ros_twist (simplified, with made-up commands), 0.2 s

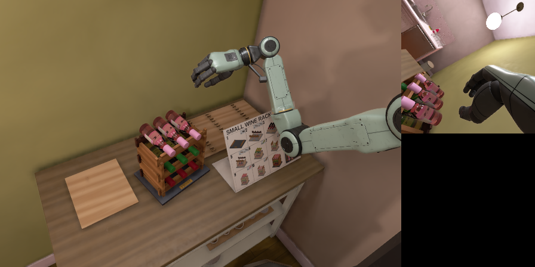R 610 311 460, 31 54 -78, -25 84 48, 35, tips 19 28 148, 31 82 150, 8 82 150, -13 48 80. Base. Camera -182 585 1012, 68 -24 -70, -28 -96 6

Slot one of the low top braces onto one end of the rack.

twist: {linear: {x: 0.076, y: -0.139, z: -0.144}, angular: {x: -0.25, y: 0.28, z: -0.56}}
gripper: {position: 0.026}
thumb: {thumb_x: 0.000, thumb_y: 0.000, thumb_z: 0.000}
index: {index_x: 0.000, index_y: 0.000, index_z: 0.000}
middle: {middle_x: 0.000, middle_y: 0.005, middle_z: 0.000}
ring: {ring_x: 0.000, ring_y: 0.000, ring_z: 0.000}
cmd_vel: {linear: {x: 0.000, y: 0.000}, angular: {z: 0.00}}
